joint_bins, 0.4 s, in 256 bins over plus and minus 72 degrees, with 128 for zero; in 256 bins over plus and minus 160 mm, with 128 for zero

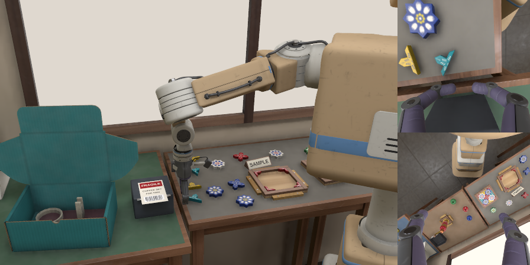R joints 156 -15 -129 66 -75 79 68, 343 -53 512, 0 0 -100, 0 100 0, 126, tips 0 -74 146, 0 74 147. L joints 106 134 -131 105 -64 -18 90, 14 574 36, 0 0 -100, -87 -49 0, 25, tips 0 21 130, 0 -20 130. Torso joints 594. Base. Camera -889 173 732, 84 33 -43, 37 -93 1

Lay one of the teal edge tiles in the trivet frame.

128 128 128 128 128 128 128 255 128 128 128 128 128 128 130 128 127 126 128 128 135 50 128 128 128 128 128 128 128 128 128 128
